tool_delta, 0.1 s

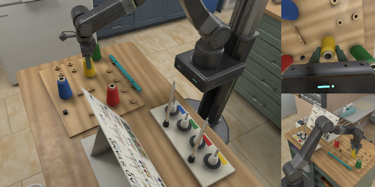R -215 677 849, -1 100 0, -29 0 96, 45. Base. Camera 764, 3 72 70, 100 -4 0

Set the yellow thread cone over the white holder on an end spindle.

R486486484500500500496 B500500500
